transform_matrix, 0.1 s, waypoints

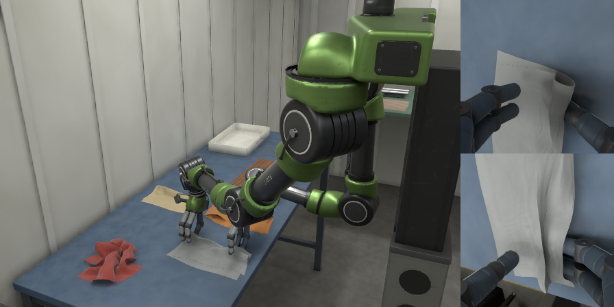R 397 -87 895, 2 47 -88, -4 -88 -47, 37, tips 0 -28 145, 12 26 147, -12 26 146. L 563 -94 894, 1 45 -89, -3 -89 -45, 36, tips 0 27 145, 12 -26 147, -12 -26 147. Base. Camera -71 959 1690, 39 -84 -38, -91 -41 -1
right matrix: 0.999 -0.037 0.019 0.397 -0.041 -0.884 0.465 -0.087 0.000 -0.466 -0.885 0.895; gripper: 0.037; thumb: 0.000 -0.028 0.145; index: 0.012 0.026 0.147; middle: -0.012 0.026 0.146
left matrix: 0.999 -0.034 0.012 0.563 -0.036 -0.892 0.450 -0.094 -0.004 -0.450 -0.893 0.894; gripper: 0.036; thumb: 0.000 0.027 0.145; index: 0.012 -0.026 0.147; middle: -0.012 -0.026 0.147
base: 0.000 0.000 0.000

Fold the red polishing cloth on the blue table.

right matrix: 0.999 -0.037 0.020 0.397 -0.042 -0.884 0.466 -0.101 0.000 -0.466 -0.885 0.906; index: 0.012 0.027 0.147
left matrix: 0.999 -0.029 0.014 0.563 -0.033 -0.898 0.438 -0.107 0.000 -0.438 -0.899 0.905; index: 0.012 -0.027 0.147
